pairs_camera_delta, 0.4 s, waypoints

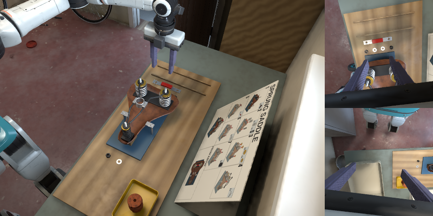R -396 143 479, -2 58 81, 61 -64 47, 128. L 1 -155 964, -3 59 81, 89 38 -25, 58. Base. Camera 870, 2 -58 -81

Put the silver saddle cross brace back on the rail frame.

R: position x=+1 y=-1 z=+1 rotation rx=+0.0 ry=-0.1 rz=+0.0 | L: position x=+18 y=+20 z=+97 rotation rx=+0.7 ry=+0.3 rz=-0.8 | base forward=-1 left=+0 turn_left=+0.0
